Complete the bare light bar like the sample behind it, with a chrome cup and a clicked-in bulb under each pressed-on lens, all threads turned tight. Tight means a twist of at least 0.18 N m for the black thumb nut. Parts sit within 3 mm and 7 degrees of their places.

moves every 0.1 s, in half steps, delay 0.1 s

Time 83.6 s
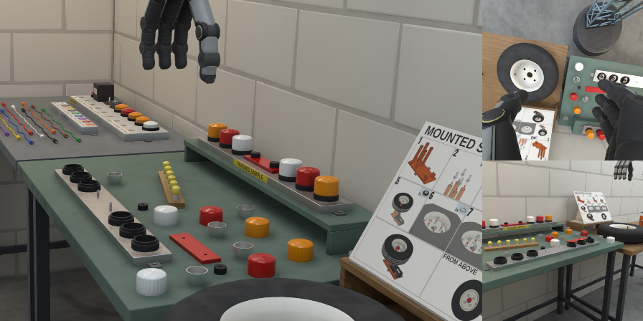C513 R480535577500600500451500587125t500423676i530571678m500571678r470571678e416369572

R519528592500532500500t500507500i500489500m500489500r500489500
R518554583500530500500t500508500i500488500m500488500r500488500
R515576567502530501500t500509500i500488500m500488500r500488500
R512590550502532501500t500509499i500488500m500488500r500488500
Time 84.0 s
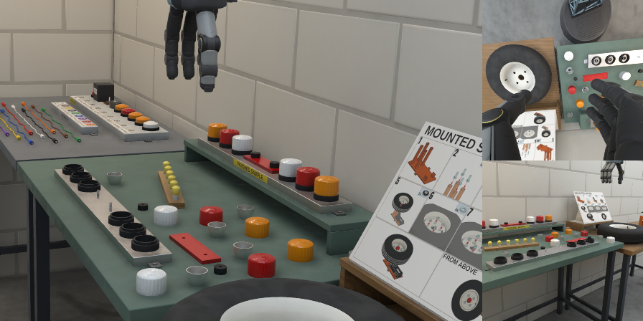C513 R484543596500600501473499596104t500431676i530558678m500558678r470558678e429371585

R508596536501532498500t500510500i500488501m500488501r500488501
R506598529501532498500t500510500i500488500m500488500r500488500
R503600524501532498500t500511500i500488500m500488500r500488500
R501604517501530498500t500511500i500495500m500495500r500495500
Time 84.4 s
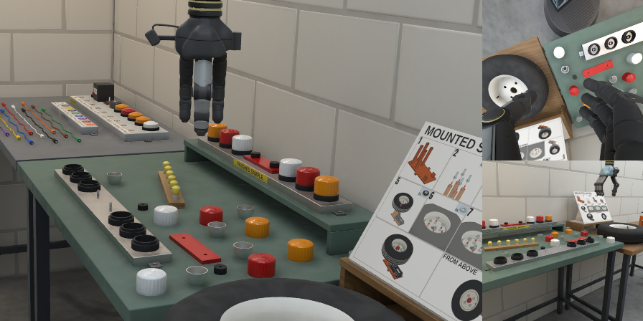C513 R485565604500600502498498600080t500441676i530544678m500544678r470544678e447384595

R502604513500530500500t500510500i500495500m500495500r500495500
R503604511500532500500t500511500
R501604509501532498500t500511500
R498604506501530498500t500504500i500497500m500497500r500497500
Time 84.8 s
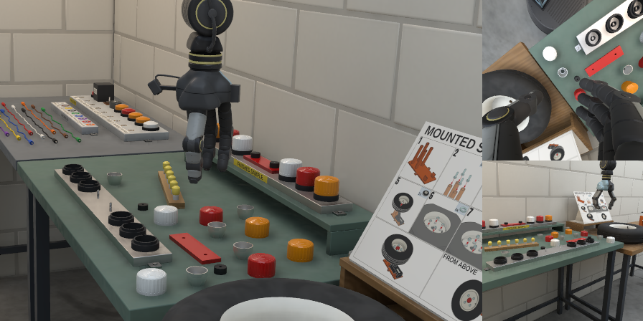C513 R486588607500600502522498597063t500453676i530538678m500538678r470538678e463403602

R499598504501530498500t500514497i500491498m500491498r500491498
R499592504501528498500t500502500i500499500m500499500r500499500
R501582504501524498500t500502500
R499572502500518500500t500499501i500505501m500505501r500505501
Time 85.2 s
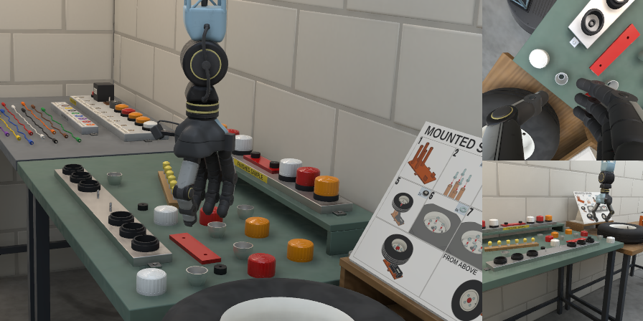C513 R486611608501600503545497589051t500461675i530535678m500535678r470535678e474427605

R498558499500510500500
R500548500
R500534500
R500522500
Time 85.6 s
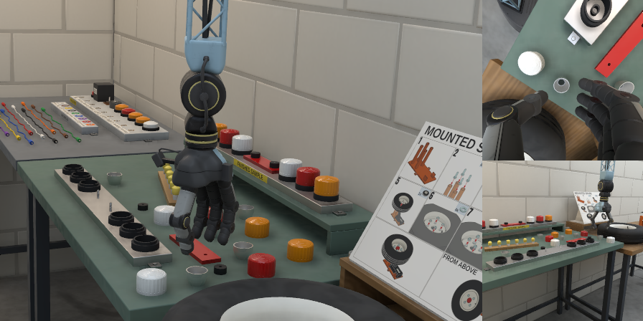C513 R486622608501600503549497587054t500460676i530538678m500538678r470537678e477438605

R497512501
hold
R500500500
hold
hold
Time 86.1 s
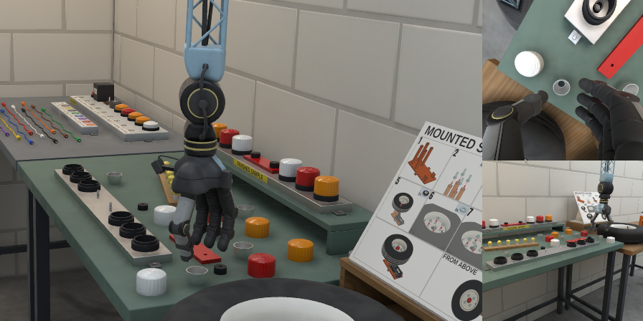C513 R486624608502600503549497587054t500461676i530538678m500538678r470538678e477440605

R500500500
R500508500
R500520500
R499532497
R499542497
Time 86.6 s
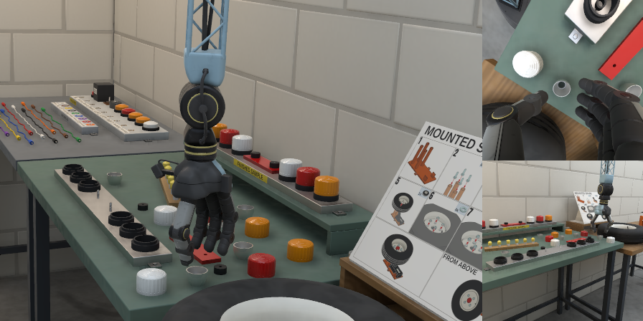C513 R486627608502600503549497587054t500461676i530538678m500538678r470538678e478442605

R500540500
R499532502
R499520502
R500514500
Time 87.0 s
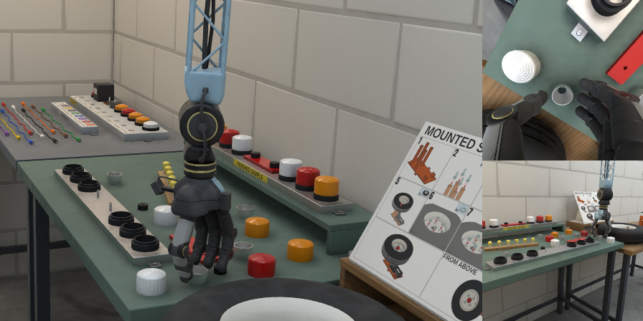C513 R486635608501600503549497587054t500461676i530538678m500538678r470538678e479450605

hold
hold
hold
Rt500501500i500498500m500498500r500498500
R500500500500502500500t500505500i500495500m500495500r500495500
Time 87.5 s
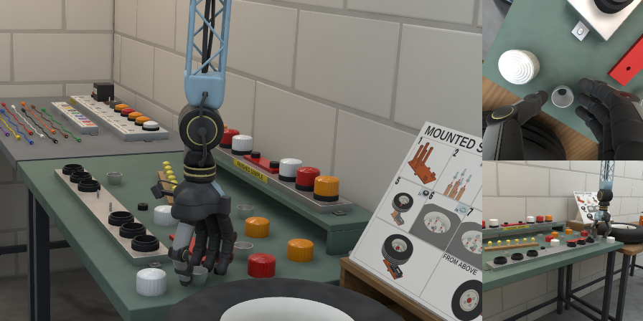C513 R486636608502600503549497587054t500461676i530537678m500537678r470537678e479452605

R500500500500504500500t500508500i500491500m500491500r500491500
Rt500507500i500494500m500494500r500494500
R498500499500502500500t500503500i500498500m500498500r500498500
R498500499500504500500i500499500m500499500r500499500
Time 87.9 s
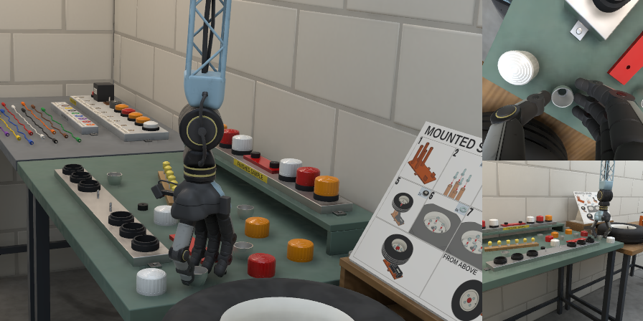C513 R486636608502600503551497586040t500467676i530530678m500530678r470530678e479452605

Rt500503500i500496500m500496500r500496500
R500498500500502500500t500502500i500499500m500499500r500499500
R499490502t500506498i500497499m500497499r500497499
R499480502500502500500t500510498i500496499m500495499r500496499
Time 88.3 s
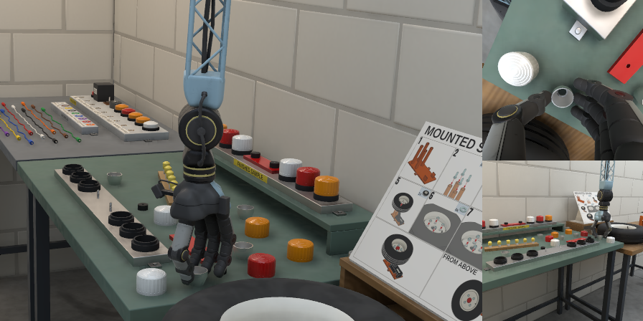C513 R486636608502600503553497585038t500468676i530528678m500529678r470528678e479452605

R499464502500508500500t500511497i500495499m500494498r500495499
R496450505500516500500m500492498
R486434517500522500500i500496499m500490498r500496499
R476428530500526500500t500508498m500488497
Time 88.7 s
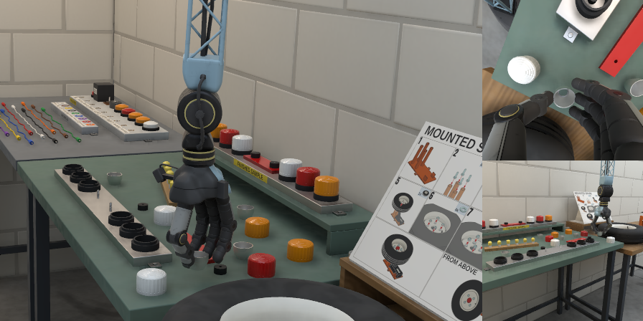C513 R485627609502600503560497580035t500473675i530524677m500531678r470524677e478444606

R460436548500530500500
R446454565500532500500
R439474575500532500500i500499500r500499500
R436490576499532502500e502492553
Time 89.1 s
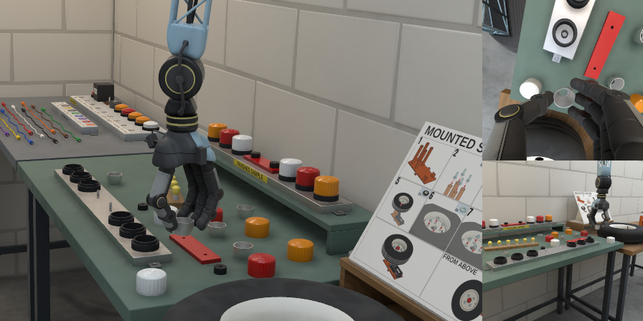C513 R476615620503600502576496565035t500473675i530522676m500531678r470522676e477431615

R438498571501530503500e503504543
R444502564502526501500e504510547
R452506558500518500500t500506499e505512545
R460508548500512500500i500501501m500489498r500501501e504516535
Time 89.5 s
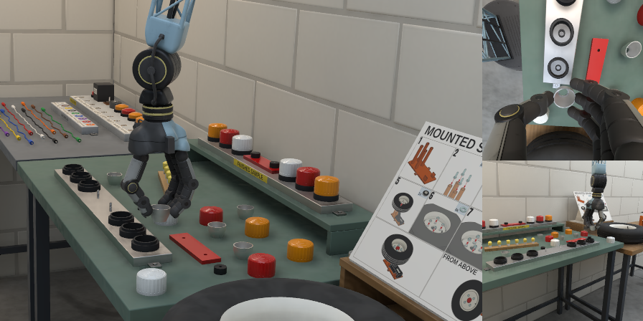C513 R463614635503600502588496547035t500473675i530521676m500531678r470521676e477431627

R473516532t500505499e506522523
R486522517t500505499m500491499e506526514
R496522507t500503499i500501500m500492498r500501500e506524502
R499516502t500502499i500502500m500493498r500502500
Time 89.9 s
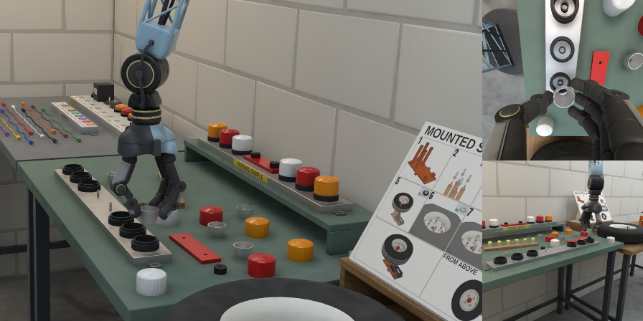C513 R458618641503600502590496544035t500472675i530522677m500531679r470522677e478435633

R498508499t500501500
Rt500501500i500502501m500494499r500502501
R500500500t500504499i500501500m500492498r500501500
Rt500507498i500498500m500491498r500498500
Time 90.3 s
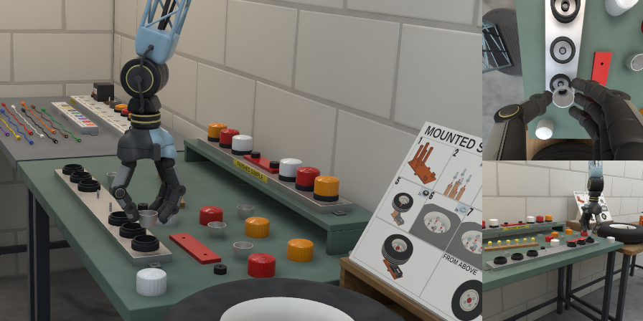C513 R457620641503600502590496544036t500470676i530524678m500530678r470524678e479438633

Ri500498499m500492498r500498499
hold
Rt500506499
Rt500505499m500493498
R500502500m500492498
